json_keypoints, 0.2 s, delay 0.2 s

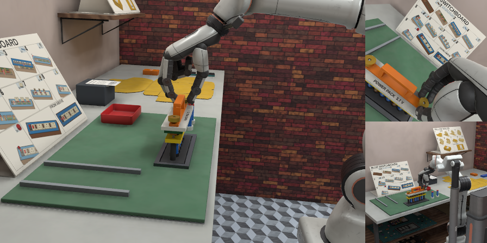R 541 -62 131, -1 -1 -100, 100 9 -1, 17, tips 22 48 176, 33 86 177, 8 86 177, -14 58 84, -30 58 75. Base. Camera 439 895 368, 10 -95 -30, -99 -12 4
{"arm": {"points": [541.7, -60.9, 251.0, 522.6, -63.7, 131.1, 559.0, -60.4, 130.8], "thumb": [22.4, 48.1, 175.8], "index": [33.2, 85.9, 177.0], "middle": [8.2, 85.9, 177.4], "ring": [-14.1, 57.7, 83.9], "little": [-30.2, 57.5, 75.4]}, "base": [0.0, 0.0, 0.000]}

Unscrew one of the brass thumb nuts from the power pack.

{"arm": {"points": [542.1, -61.5, 251.5, 532.6, -68.7, 131.6, 550.6, -56.1, 131.5], "thumb": [21.3, 59.8, 172.9], "index": [32.4, 81.7, 176.1], "middle": [8.3, 80.0, 174.5], "ring": [-14.8, 60.2, 79.7], "little": [-30.2, 58.5, 72.4]}}
